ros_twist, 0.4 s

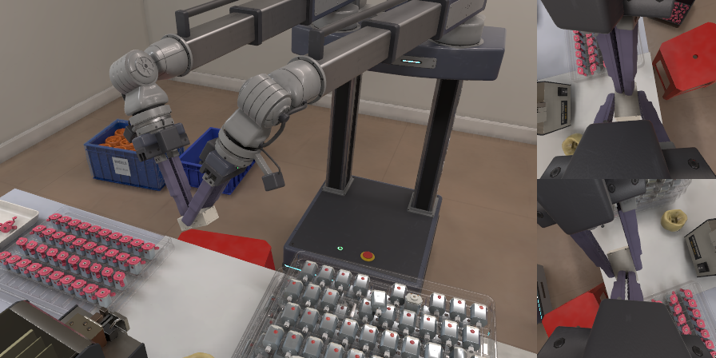R 898 -159 887, 23 48 -85, 92 -38 4, 4. L 900 -138 881, 17 -46 -87, -97 6 -22, 35. Camera 1411 232 1359, -76 -35 -55, -41 91 -1

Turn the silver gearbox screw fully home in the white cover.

right_twist: {linear: {x: 0.001, y: 0.001, z: 0.000}, angular: {x: 0.46, y: 0.98, z: -1.78}}
right_gripper: {position: 0.000}
left_twist: {linear: {x: 0.000, y: 0.000, z: 0.000}, angular: {x: 0.00, y: 0.00, z: 0.00}}
left_gripper: {position: 0.000}
